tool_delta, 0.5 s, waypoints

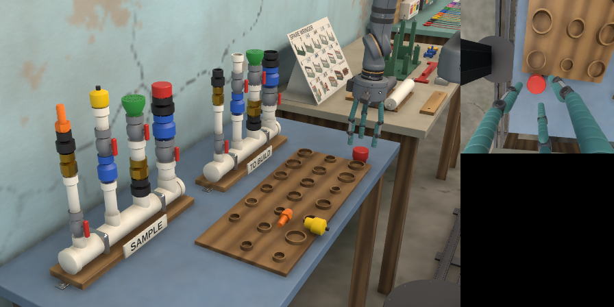R 413 666 1502, -4 100 -2, -94 -4 -35, 67. Base. Camera 1504, 0 43 90, 100 0 0

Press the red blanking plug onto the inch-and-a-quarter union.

R502498542502502501500 B500500500
